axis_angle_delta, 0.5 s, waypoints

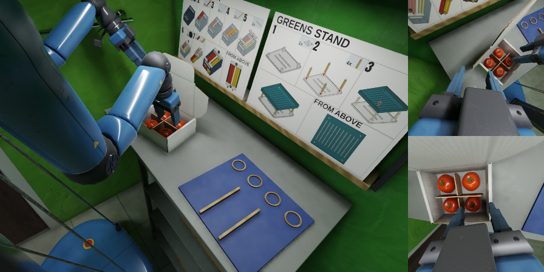R 481 -11 117, 21 7 -98, 18 -98 -3, 58. L 546 211 235, 38 -46 -80, -77 -63 0, 50. Base. Camera 75 -508 631, 57 46 -68, 68 -73 7

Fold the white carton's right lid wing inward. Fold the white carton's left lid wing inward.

right position: 3.1 -5.6 6.2; rotation: 0.27 -0.28 0.92 21.4; gripper: 5.5
left position: 0.0 -0.1 0.0; rotation: 0.60 0.49 0.63 0.2
base: 0.0 0.0 0.0
